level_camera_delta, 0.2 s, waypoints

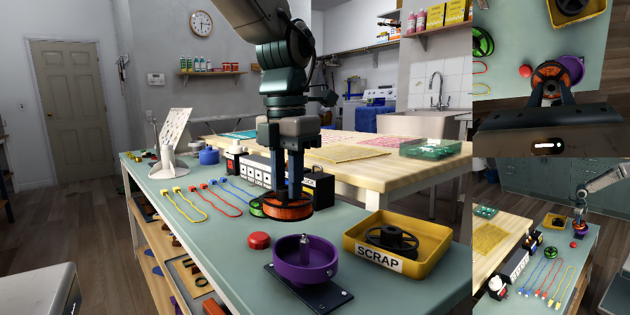R 77 151 436, 0 100 0, 48 0 -88, 32. Base. Camera 300, -1 21 98, 100 6 0

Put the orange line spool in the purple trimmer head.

R514506466499499500490 B500500500
